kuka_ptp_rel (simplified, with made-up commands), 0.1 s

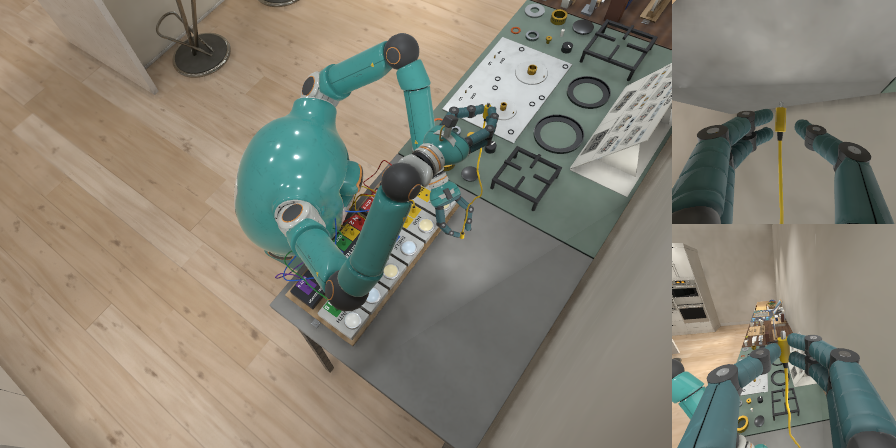R joints 129 81 -45 84 116 -59 93, 493 -169 667, 65 76 -9, 76 -65 2, 6, tips 0 -12 145, 12 12 147, -12 12 146. L joints 149 28 -132 112 -8 -22 58, 493 -142 123, 45 -67 -59, 85 53 5, 23, tips 0 21 146, 12 -20 146, -12 -19 146. Torso joints 442. Base. Camera 384 -852 1475, -17 46 -87, 98 11 -13

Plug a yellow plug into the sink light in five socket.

R: PTP_REL {A1 0.07, A2 -0.08, A3 -0.05, A4 0.00, A5 -0.08, A6 0.01, A7 0.07}
R: GRIP(0.0)
L: PTP_REL {A1 -0.50, A2 0.48, A3 0.33, A4 -0.17, A5 -0.46, A6 0.30, A7 -0.05}
L: GRIP(13.8)
L: SET_thumb({thumb_x 0.0, thumb_y -1.1, thumb_z 0.0})
